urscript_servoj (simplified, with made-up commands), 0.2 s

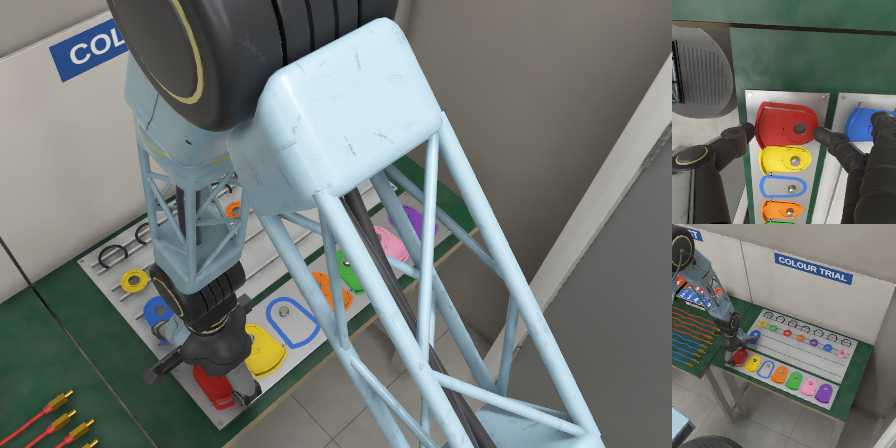R joints -5 43 1 126 -2 11 1, 559 55 40, 0 0 -100, 99 13 0, 77, tips 0 -51 175, 30 114 165, 0 50 177, -30 117 163. Torso joints 599. Camera 186 172 951, 44 -38 -81, -58 -81 6
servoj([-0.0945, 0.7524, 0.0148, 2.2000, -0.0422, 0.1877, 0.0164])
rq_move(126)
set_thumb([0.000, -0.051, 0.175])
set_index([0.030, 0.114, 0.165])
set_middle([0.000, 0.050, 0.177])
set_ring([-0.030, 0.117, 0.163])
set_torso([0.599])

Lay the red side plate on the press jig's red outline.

servoj([-0.0932, 0.7573, 0.0157, 2.1978, -0.0424, 0.1857, 0.0155])
rq_move(151)
set_thumb([0.000, -0.046, 0.175])
set_index([0.030, 0.114, 0.166])
set_middle([0.000, 0.042, 0.176])
set_ring([-0.030, 0.117, 0.164])
